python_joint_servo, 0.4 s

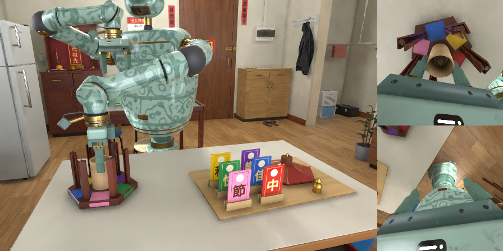R joints 119 15 -78 123 -101 114 -107, 285 -18 336, 0 0 -100, 0 -100 0, 110. L joints 96 26 -105 75 117 -86 28, 570 159 92, 1 -1 -100, -73 -68 0, 58. Torso joints 304. Base. Camera 1059 694 403, -86 -43 -28, -45 89 0
right.servo_j([2.079, 0.265, -1.368, 2.145, -1.771, 1.982, -1.866])
right.gripper.move(0.110)
left.servo_j([1.671, 0.447, -1.838, 1.307, 2.044, -1.508, 0.480])
left.gripper.move(0.058)
torso.move(0.304)
base.move(0.000, 0.000, 0.000)

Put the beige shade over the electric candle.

left.servo_j([1.671, 0.448, -1.839, 1.312, 2.041, -1.506, 0.484])
left.gripper.move(0.072)
base.move(0.000, 0.000, -0.001)
